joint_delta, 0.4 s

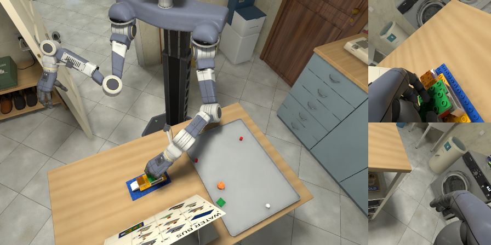R joints -8 64 64 103 -28 -108 -67, 471 -400 1041, 0 0 -100, 100 0 0, 96, tips 15 -12 123, 21 106 124, 4 106 125, -13 107 122, -28 104 102. L joints 31 49 -36 73 50 -81 -33, 604 196 953, 1 0 -100, -73 68 -1, 8, tips 18 -31 106, 18 -63 108, 7 -45 66, -10 -42 58, -22 -41 53. Torso joints 619. Base. Camera 912 404 1845, -55 -18 -82, -36 93 4

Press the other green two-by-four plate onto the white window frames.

L500492499497497510494492t500498499i500502499m500500500r500500500l501500499 B500500500
